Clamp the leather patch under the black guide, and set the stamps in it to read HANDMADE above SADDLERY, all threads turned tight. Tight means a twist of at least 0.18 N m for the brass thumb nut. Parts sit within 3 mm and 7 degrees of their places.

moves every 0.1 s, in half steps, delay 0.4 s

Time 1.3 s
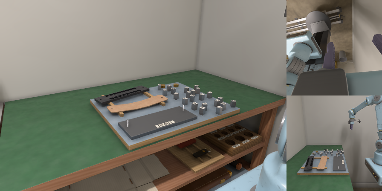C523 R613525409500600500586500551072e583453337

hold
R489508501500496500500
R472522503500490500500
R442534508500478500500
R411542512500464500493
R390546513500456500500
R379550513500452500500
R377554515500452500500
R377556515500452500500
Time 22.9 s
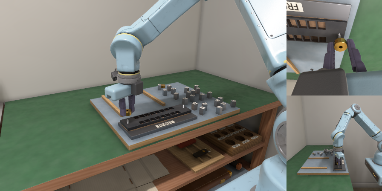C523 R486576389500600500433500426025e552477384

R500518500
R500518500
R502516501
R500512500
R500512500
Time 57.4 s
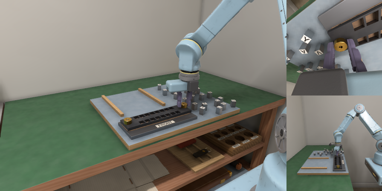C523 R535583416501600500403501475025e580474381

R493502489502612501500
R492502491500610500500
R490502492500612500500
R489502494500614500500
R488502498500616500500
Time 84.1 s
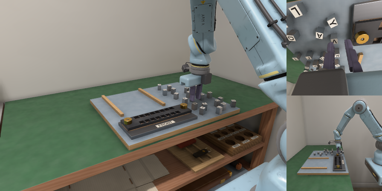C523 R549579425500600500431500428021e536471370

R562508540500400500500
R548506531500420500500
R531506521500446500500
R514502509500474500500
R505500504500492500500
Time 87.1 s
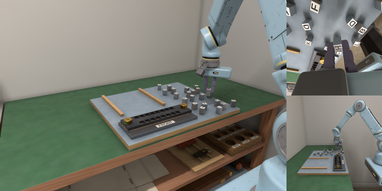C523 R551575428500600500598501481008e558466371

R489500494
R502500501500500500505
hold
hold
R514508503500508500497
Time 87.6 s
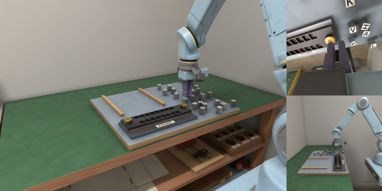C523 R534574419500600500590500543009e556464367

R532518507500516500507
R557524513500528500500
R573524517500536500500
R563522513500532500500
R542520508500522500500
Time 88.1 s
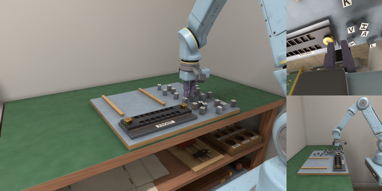C523 R537576420500600500593500538014e556465368

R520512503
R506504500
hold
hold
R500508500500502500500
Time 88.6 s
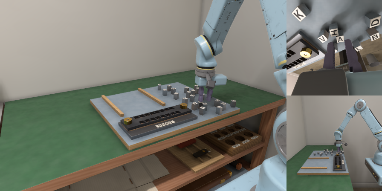C523 R551582423500600500599500515021e560467373

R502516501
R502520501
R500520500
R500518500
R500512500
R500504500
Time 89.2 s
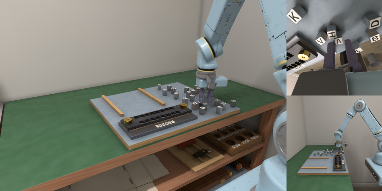C523 R551584423500600500599500514021e560468374

hold
R500500500500500500490
hold
hold
hold
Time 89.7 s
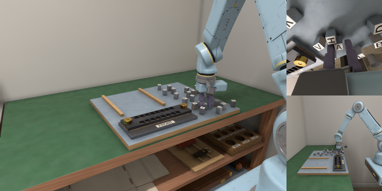C523 R551587423500600500599500514021e560470376

R500496500
R500476500500500500494
R498454499
R485448495500496500500
R466458488500490500500
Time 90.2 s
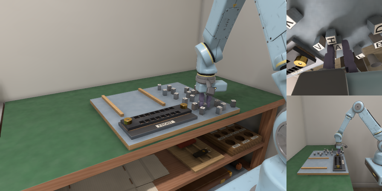C523 R551587423500600500599500514015e560470376

R438472479498482499500
R414482468498476499500
R399492463500474500500
R397496460500474500500
R397500462500472500500
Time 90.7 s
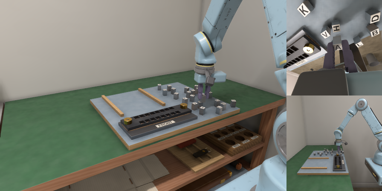C523 R546577421500600500598500519015e558464368

R405504467500474500500
R429506473499480502500
R455504482500488500500
R479502493
hold
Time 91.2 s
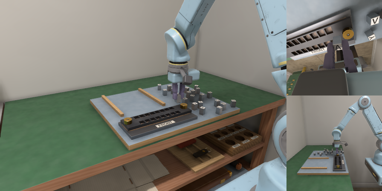C523 R522575412501600500591499541015e549464364

R502500501499500502500
hold
hold
R500508500
R500518500
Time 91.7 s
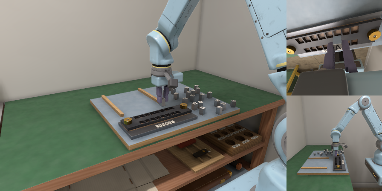C523 R511576407501600500586500550015e544465363

R499524502
R499522502
R500518500
R500516500
R500514500
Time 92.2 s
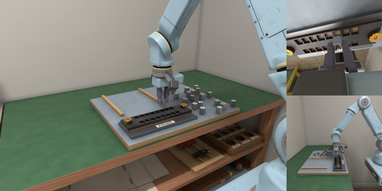C523 R511579408500600499586500550015e543466365

R500512500
hold
hold
R500502500500500500510
R500502500500500500506
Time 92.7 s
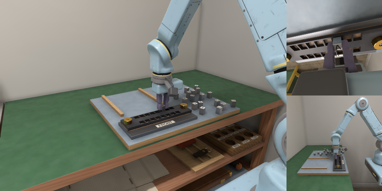C523 R511583408500600500586500550015e541468368

hold
hold
hold
R498494499
R498486499
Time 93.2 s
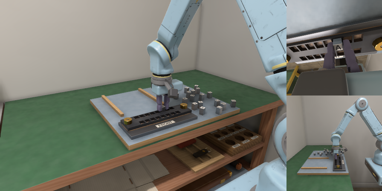C523 R511584408500600500586500550021e541468368

R500478500500504500500
R508472503500512500500
R523476512500534500500
R542486525500558500500
R558494535500580500500
R569498539500596500500
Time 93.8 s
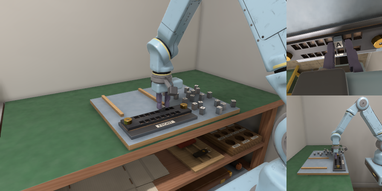C523 R511580408500600500588500548021e543466365

R571502539500602500500
R572506542500602500500
R575508541500604500500
R573510540500602500500
R569512539501598498500
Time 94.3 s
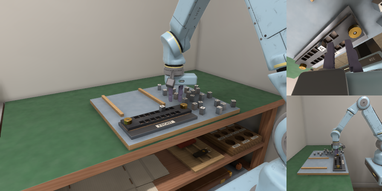C523 R525578416500600500598500482021e545466366

R564512537501590498500
R548512527500570500500
R530510517500544500500
R514506507500520500500
hold
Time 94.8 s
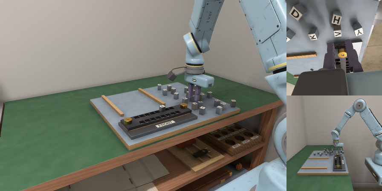C523 R542580426500600500549500413021e544469371

R500500500
hold
hold
R500508500
R501516498
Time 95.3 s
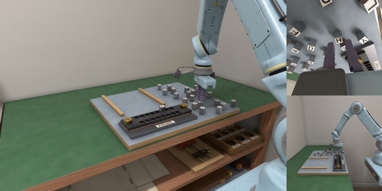C523 R550582430500600500513500401021e544472374

R501520498
R501520498
R500518500
R500512500500502500489
hold
hold
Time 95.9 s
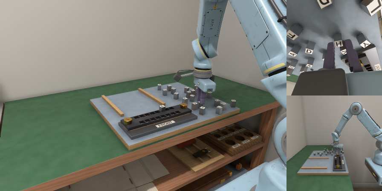C523 R550586430500600500514500401021e543474377

hold
R500496500
R500474500500500500494
R498454499500498500504
R486450491500486500500
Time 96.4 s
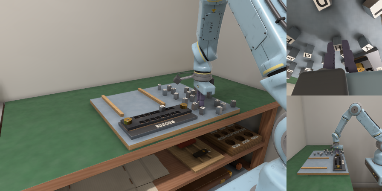C523 R550587430500600500513500401015e543475377

R468458483500470500500
R440470467500446500500
R416480454500424500500
R402486447500412500500
R397490443498408499500
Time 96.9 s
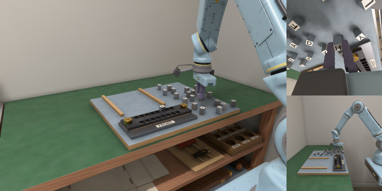C523 R547577428500600500524500403015e544469370

R397494443500406500500
R397496443500406500500
R395500443500406500500
R397502443500408500500
R403506445500410500500
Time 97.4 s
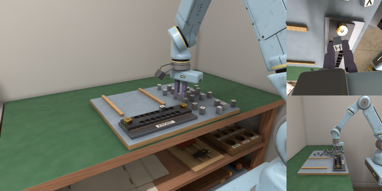C523 R521574414500600500587500450015e541464360

R409508450500418500500
R430510463500438500500e482512509
R457510477499462502500e490508509
R482506490499482502500
hold
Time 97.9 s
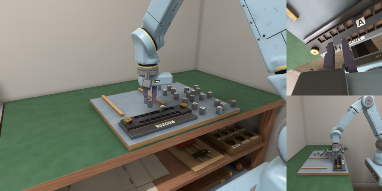C523 R494575398500600500594499534015e533465357

hold
hold
hold
hold
R500508500
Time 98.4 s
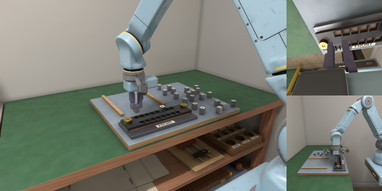C523 R488576395500600500586500551015e532467358

R500518500
R500522500
R499522502
R500520500
R500516500
R500512500
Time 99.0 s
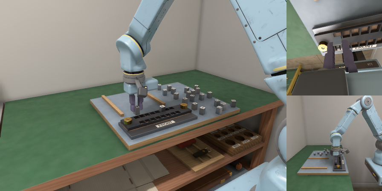C523 R488579395500600500586500550015e531467359

R500512500
hold
hold
R500502500500500500510
R500502500500500500506
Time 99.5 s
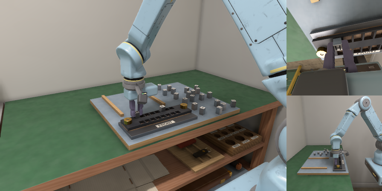C523 R488584395500600500586500550015e529470361

hold
hold
hold
R500494500
R498488499
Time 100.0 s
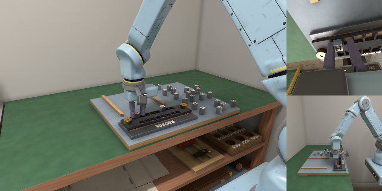C523 R488584395500600500586500550021e528470362

R498482499
R502478505500502500500
R517478525500514500500
R536484548500528500500
R554490576500546500500
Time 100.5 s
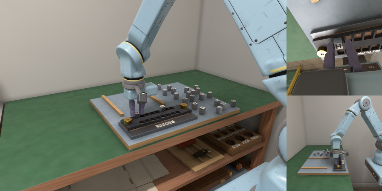C523 R488582395500600500586500550021e529469360

R570494598500560500500
R577498607500564500500
R579502610500566500500
R577508609500566500500
R577512609500564500500
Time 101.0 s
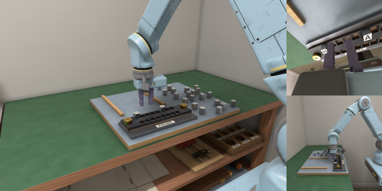C523 R499578411500600500598500520021e534469365

R577512607500562500500
R572512599500558500500
R552514571502544501500
R531512545502528501500
R512506519500512500500
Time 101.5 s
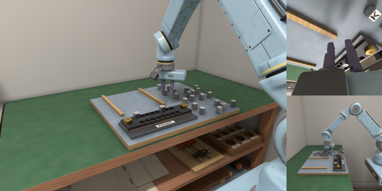C523 R520580441500600499591500459021e538478380

R504502506
hold
hold
R500508500
R500516500
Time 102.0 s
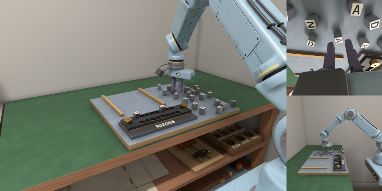C523 R528582452500600499579500439021e540484387

R500522500
R501522498
R501516498
R500510500500500500489
hold
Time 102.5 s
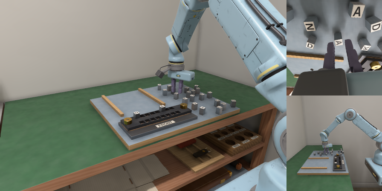C523 R528584452500600500579500439021e540485387

R500502500
hold
R500498500
R500486500500500500494
R497472497500494500500
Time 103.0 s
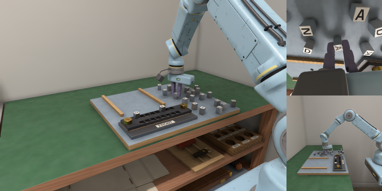C523 R529587452500600500579500439016e539486389

R489468482500476500500
R479472468500454500500
R469474449500426500500
R461476436501406498500
R455478427500396500500
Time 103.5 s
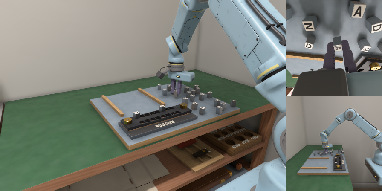C523 R528583450500600500584500445015e540483386

R453480427500394500500
R455484427498394499500
R455486427498394499500
R454488425500392500500
R454490425500394500500
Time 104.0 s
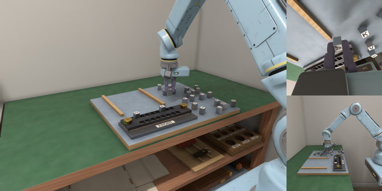C523 R517576433500600500596500529015e544473376

R455496427500394500500
R455502427500394500500
R457506428500396500500
R459508435500406500500
R470508452497430501500
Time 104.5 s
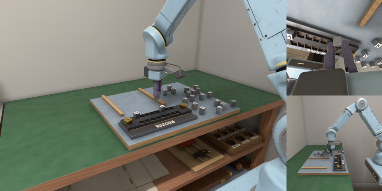C523 R506574415500600500536500593015e546468370

R481508468497454501500
R492506487500478500500
R497502497
R500500500500500500500
hold
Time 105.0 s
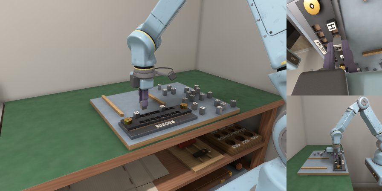C523 R496576398500600500452500588015e545467368

R500500500
R498508499
R500518500
R500522500
R500522500
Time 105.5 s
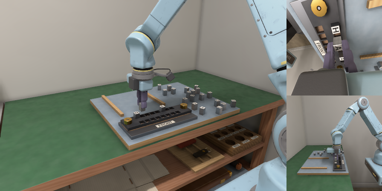C523 R495576397500600500449500586015e545467368

R500518500
R500514500
R500514500
R500512500
R500506500
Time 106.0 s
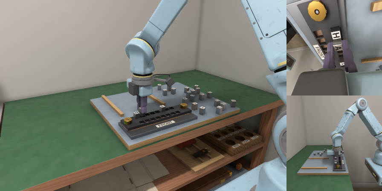C523 R495581397500600500450500586015e543469370

hold
hold
R500502500500500500510
R500502500500500500506
hold
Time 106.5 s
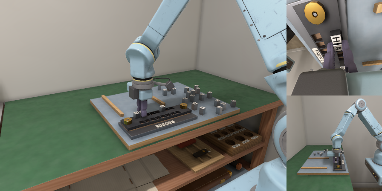C523 R495583397500600500450500586015e542470372

hold
hold
hold
hold
hold
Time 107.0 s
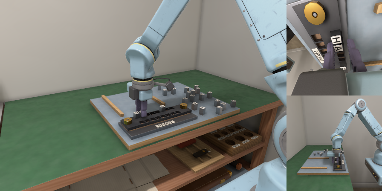C523 R495584397500600500450500586025e542471372

R500496500
R501490498
R503484499
R503482499
R506480513500498500500
R518482534500496500500
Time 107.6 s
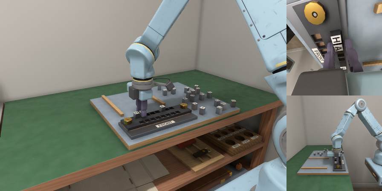C523 R495583397500600500450500586021e542470371

R534486562500496500500
R547490586500494500500
R554496601500490500500e545524547
R558502607500490500500
R556506606500492500500
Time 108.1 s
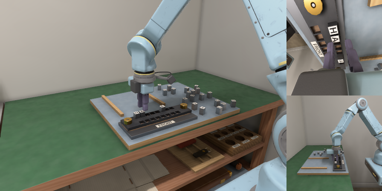C523 R498578402500600500448500585021e547469372

R555508604500492500500
R557510606500490500500
R558510607500490500500
R557510604501490498500
R554512601503492499500
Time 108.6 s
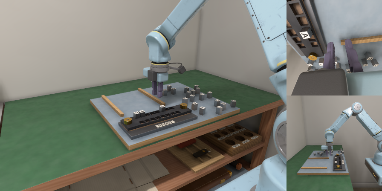C523 R513578430500600500441500581021e558477385

R543510583502494501500
R531508557500494500500
R517506531
R504504512
hold
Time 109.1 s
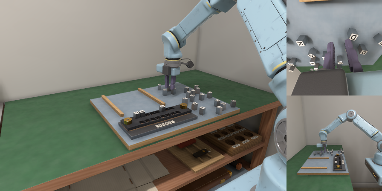C523 R528581458500600500435500576021e565491398

hold
R500506500
R499516502
R497522501
R498520499
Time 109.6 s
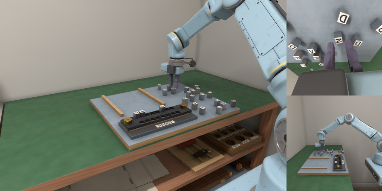C523 R531582464500600500433500574021e566494400

R500516500
R500510500500500500489
R500506500
hold
hold
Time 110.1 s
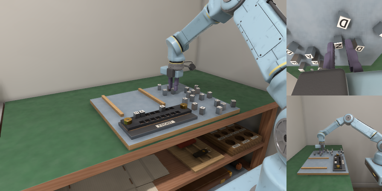C523 R530586464500600500433500574021e566496402

R500496500
R500476500500500500494
R499454497
R493450485
R484458467500504500500
